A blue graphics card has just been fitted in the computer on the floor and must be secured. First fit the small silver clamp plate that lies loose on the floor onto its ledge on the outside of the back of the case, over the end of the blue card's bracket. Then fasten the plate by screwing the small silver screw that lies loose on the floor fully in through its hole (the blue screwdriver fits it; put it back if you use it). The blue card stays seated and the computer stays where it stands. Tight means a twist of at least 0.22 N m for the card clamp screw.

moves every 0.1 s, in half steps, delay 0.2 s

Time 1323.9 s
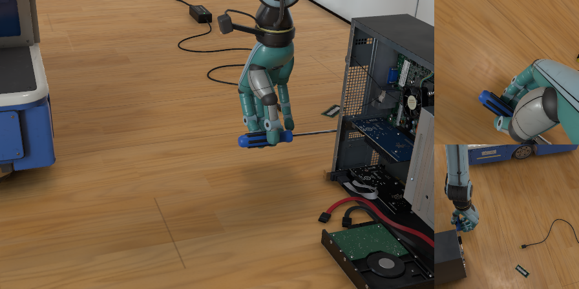C529 R526621480520585452470552580018t518538648i525575649m505573650r485573645l467570630e478459482

R505498491548500513500
R506498490548500513500
R506500490548500513500
R506500490548500513500
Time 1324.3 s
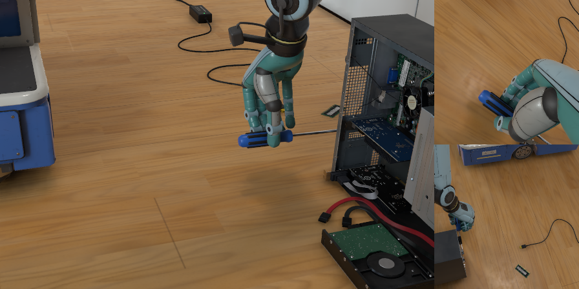C529 R526621480514596474467529590018t518539648i525575649m505573650r485573645l467570630e477464471

R506502490548500513500
R505502491549500512500
R505502491549498512500
R507502493545498511500
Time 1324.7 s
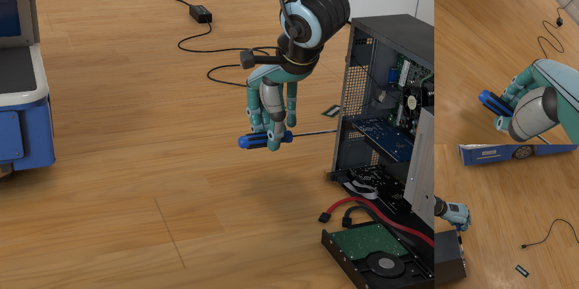C529 R526622479506600498465504594018t518539648i525575649m505574650r485573645l467570630e475475462

R507504493540500511500
R503502495534500509500t499519494i500489497m500492496
hold
Rt499507498i500495499m500498500l500499500
